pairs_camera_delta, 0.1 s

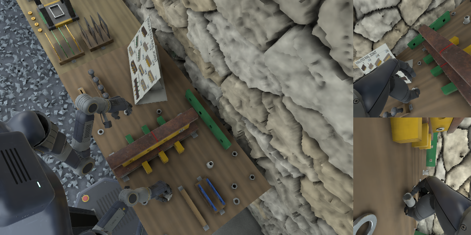R -46 391 1210, 54 64 54, 53 -76 37, 20, tips 15 22 124, 15 70 126, 7 45 64, -10 42 57, -22 42 52. L -256 -13 1149, -6 40 91, -83 49 -27, 32, tips 15 -23 124, 23 -70 125, 7 -71 125, -10 -40 66, -21 -39 59. Base. Camera 1286, 7 -40 -91

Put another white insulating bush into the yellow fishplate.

R: position x=+0 y=+1 z=-1 rotation rx=+6.8 ry=-10.1 rz=+4.9 grip=+2 thumb thumb_x=+0 thumb_y=-2 thumb_z=+0 index index_x=+0 index_y=+3 index_z=+0 middle middle_x=+0 middle_y=-2 middle_z=+8 ring ring_x=+0 ring_y=-1 ring_z=+5 little little_x=+1 little_y=-1 little_z=+3 | L: position x=+0 y=+0 z=+0 grip=+1 thumb thumb_x=-1 thumb_y=+1 thumb_z=+0 index index_x=+0 index_y=+0 index_z=+0 middle middle_x=+1 middle_y=+0 middle_z=+0 little little_x=-1 little_y=+0 little_z=+0 | base forward=+0 left=+0 turn_left=+0.0
